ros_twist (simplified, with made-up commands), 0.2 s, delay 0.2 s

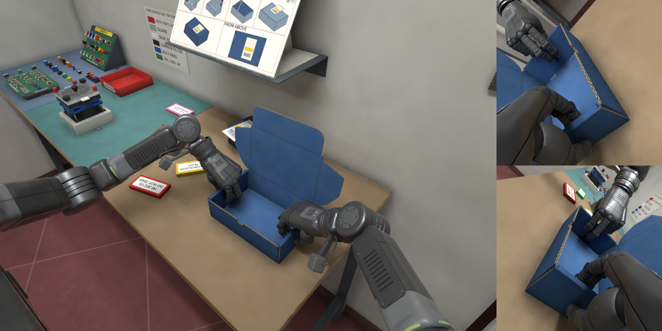R 531 -103 39, 14 20 -97, 9 97 21, 15, tips 16 35 122, 25 65 125, 7 65 125, -10 43 57, -22 42 51. L 543 118 32, 17 1 -99, 2 100 2, 5, tips 15 -34 123, 22 -54 124, 6 -55 123, -10 -43 54, -22 -41 51. Base. Camera 121 -313 643, 59 49 -64, 62 -79 -3

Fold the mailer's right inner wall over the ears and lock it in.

right_twist: {linear: {x: -0.001, y: 0.001, z: -0.002}, angular: {x: 0.03, y: 0.01, z: 0.00}}
right_gripper: {position: 0.001}
right_thumb: {thumb_x: 0.000, thumb_y: 0.000, thumb_z: 0.000}
right_index: {index_x: 0.000, index_y: 0.000, index_z: 0.000}
right_middle: {middle_x: 0.000, middle_y: 0.000, middle_z: 0.000}
right_ring: {ring_x: 0.000, ring_y: 0.000, ring_z: 0.000}
right_little: {little_x: 0.000, little_y: 0.000, little_z: 0.000}
left_twist: {linear: {x: 0.000, y: 0.000, z: 0.000}, angular: {x: 0.00, y: 0.00, z: 0.00}}
left_gripper: {position: 0.001}
left_thumb: {thumb_x: 0.000, thumb_y: 0.000, thumb_z: 0.000}
left_index: {index_x: 0.000, index_y: 0.000, index_z: 0.000}
left_middle: {middle_x: 0.000, middle_y: 0.000, middle_z: 0.000}
left_ring: {ring_x: 0.000, ring_y: 0.000, ring_z: 0.000}
left_little: {little_x: 0.000, little_y: 0.000, little_z: 0.000}
cmd_vel: {linear: {x: 0.000, y: 0.000}, angular: {z: 0.00}}
